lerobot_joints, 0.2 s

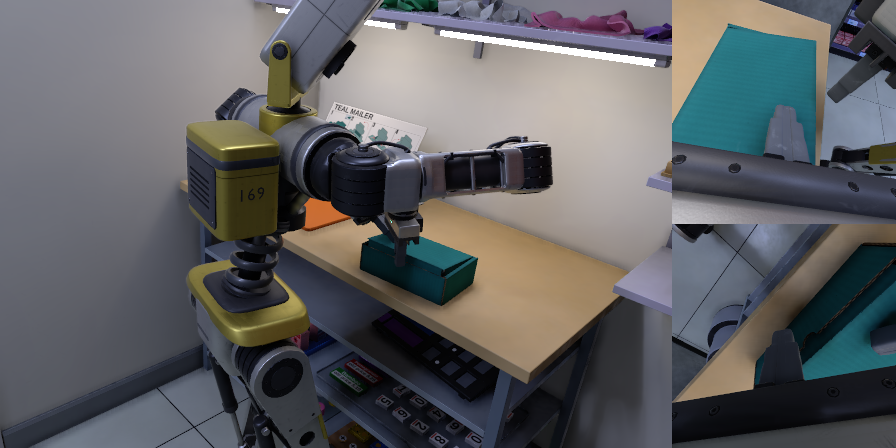R joints 94 16 -112 117 -105 69 -55, 338 -12 88, 14 4 -99, 35 93 8, 0. L joints 41 59 -69 118 -91 28 -36, 387 73 102, 25 -81 -53, -95 -30 0, 0. Torso joints 453. Base. Camera -428 -861 660, 52 76 -40, 84 -54 8
{"right_j1.pos": 93.6, "right_j2.pos": 16.3, "right_j3.pos": -112.1, "right_j4.pos": 116.6, "right_j5.pos": -105.1, "right_j6.pos": 69.1, "right_j7.pos": -55.5, "right_grip.pos": 0, "left_j1.pos": 40.6, "left_j2.pos": 59.5, "left_j3.pos": -68.7, "left_j4.pos": 118.4, "left_j5.pos": -91.1, "left_j6.pos": 27.8, "left_j7.pos": -35.9, "left_grip.pos": 0, "t1.pos": 452.7, "forward.pos": 0.0, "left.pos": 0.0, "turn_left.pos": 0.0}

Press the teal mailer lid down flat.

{"right_j1.pos": 93.6, "right_j2.pos": 16.2, "right_j3.pos": -112.1, "right_j4.pos": 116.5, "right_j5.pos": -105.1, "right_j6.pos": 69.1, "right_j7.pos": -55.5, "right_grip.pos": 0, "left_j1.pos": 39.2, "left_j2.pos": 58.8, "left_j3.pos": -69.3, "left_j4.pos": 116.9, "left_j5.pos": -90.8, "left_j6.pos": 26.8, "left_j7.pos": -38.2, "left_grip.pos": 0, "t1.pos": 452.7, "forward.pos": 0.0, "left.pos": 0.1, "turn_left.pos": 0.0}
